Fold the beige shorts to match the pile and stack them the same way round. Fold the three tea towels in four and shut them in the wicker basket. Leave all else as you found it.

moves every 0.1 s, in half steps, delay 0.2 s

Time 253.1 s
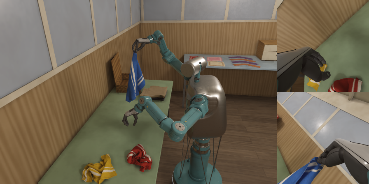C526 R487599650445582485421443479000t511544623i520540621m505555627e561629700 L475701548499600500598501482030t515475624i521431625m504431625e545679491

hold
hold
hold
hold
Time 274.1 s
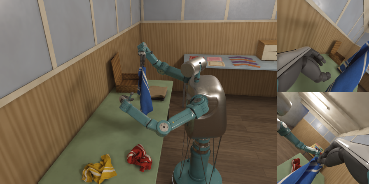C526 R501629648495584446492445417000t510546623i520538620m505557628e548655701 L473677598552534578583500445036t515478624i521428625m504428625e527693518

hold
hold
hold
hold
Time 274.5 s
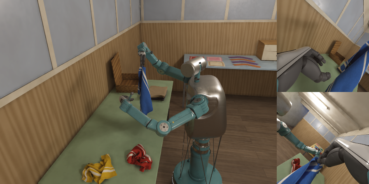C526 R501629648495584446492445417000t510546623i520538620m505557628e548655701 L473677598552534578583500445036t515478624i521428625m504428625e527693518

hold
hold
hold
hold
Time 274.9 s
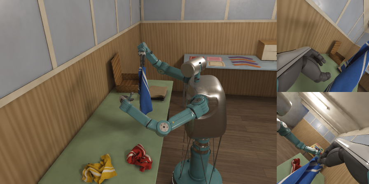C526 R501629648495584446492445417000t510546623i520538620m505557628e548655701 L473677598552534578583500445036t515478624i521428625m504428625e527693518

hold
hold
hold
hold
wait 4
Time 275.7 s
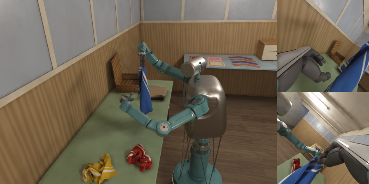C526 R501629648495584446492445417000t510546623i520538620m505557628e548655701 L473677598552534578583500445036t515478624i521428625m504428625e527693518

hold
hold
hold
hold
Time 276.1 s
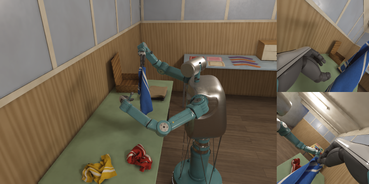C526 R501629648495584446492445417000t510546623i520538620m505557628e548655701 L473677598552534578583500445036t515478624i521428625m504428625e527693518

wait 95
L502502508502500499500
L505504515
L508508525502502499500
L509510533502504499500
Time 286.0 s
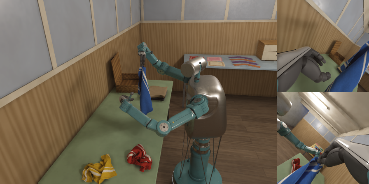C526 R501629648495584446492445417000t510546623i520538620m505557628e548655701 L473677598552534578583500445036t515478624i521428625m504428625e527693518

L511514537504504498500
L513514536
L512512534503502496500
L512510534503504496500
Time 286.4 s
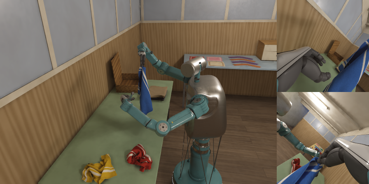C526 R501629648495584446492445417000t510546623i520538620m505557628e548655701 L475679605554532578582500443036t515478624i521428625m504428625e527695521

L510512535504504498500
L511512537
L510512535502504499500
L510512535504504498500
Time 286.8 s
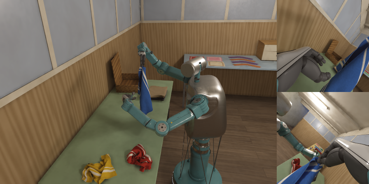C526 R501629648495584446492445417000t510546623i520538620m505557628e548654701 L478681612556529577581500441036t515478624i521428625m504428625e526698525

L510512535503502496500
L513510536503502496500
L513510536
L515510535502502499500
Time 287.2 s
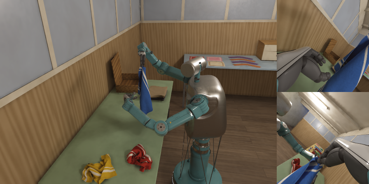C526 R501629648495584446492445417000t510546623i520538620m505557628e548655701 L480684620558527576580500439036t515478624i521428625m504428625e526700529

L516508534e499502512
L516506534
L518504533
L518504533
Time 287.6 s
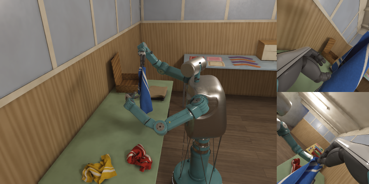C526 R501629648495584446492445417000t510546623i520538620m505557628e548654701 L483686627560526576579500438036t515478624i521428625m504428625e526702533

L518504533
L517504532
L515502526
L510500520
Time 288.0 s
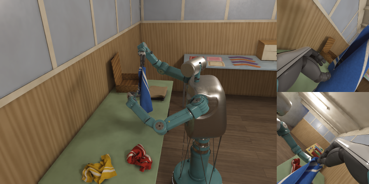C526 R501629648495584446492445417000t510546623i520538620m505557628e548654701 L487687634560526576579500438036t515478624i521428625m504428625e525703536

L505500511
hold
hold
hold
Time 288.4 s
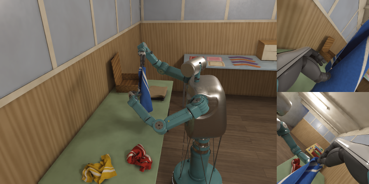C526 R501629648495584446492445417000t510546623i520538620m505557628e548654701 L489687639560526576579500438036t515478624i521428625m504428625e525703538

hold
hold
hold
hold
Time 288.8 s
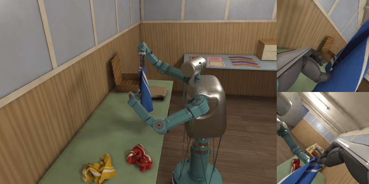C526 R501629648495584446492445417000t510546623i520538620m505557628e548654701 L489687639560526576579500438036t515478624i521428625m504428625e525703538

hold
hold
hold
hold
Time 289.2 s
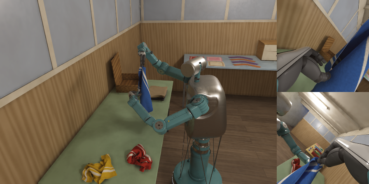C526 R501629648495584446492445417000t510546623i520538620m505557628e548654701 L489687639560526576579500438036t515478624i521428625m504428625e525703538

hold
hold
hold
hold
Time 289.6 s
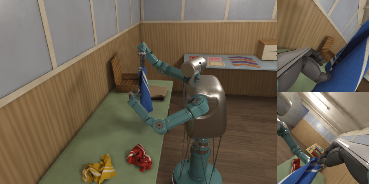C526 R501629648495584446492445417000t510546623i520538620m505557628e548654701 L489687639560526576579500438036t515478624i521428625m504428625e525703538

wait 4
L502502504
L504502509
L506502517
L506502522
